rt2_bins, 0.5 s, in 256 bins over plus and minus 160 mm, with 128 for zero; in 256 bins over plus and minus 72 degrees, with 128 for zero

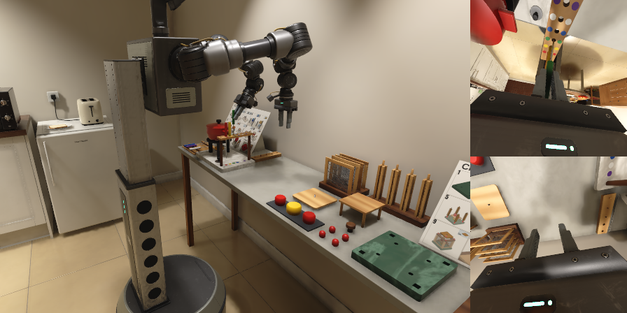R 563 -184 272, 0 -1 -100, -3 100 -1, 40. L 435 59 282, -61 0 -79, 0 -100 0, 12. Base. Camera -373 -1180 587, 52 79 -33, 84 -55 0

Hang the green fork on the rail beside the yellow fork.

0 128 128 128 128 128 128 163 128 127 88 128 128 128 255 128 128 128
